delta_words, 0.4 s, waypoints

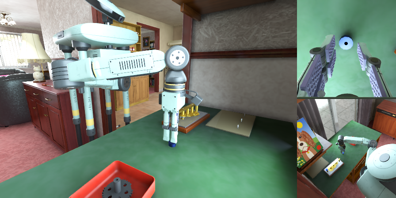R 81 238 447, 0 100 0, 48 0 88, 37. Base. Camera 1083, 0 25 97, 100 1 0

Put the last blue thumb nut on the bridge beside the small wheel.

R down 9 ccw 5 close 3 B500500500
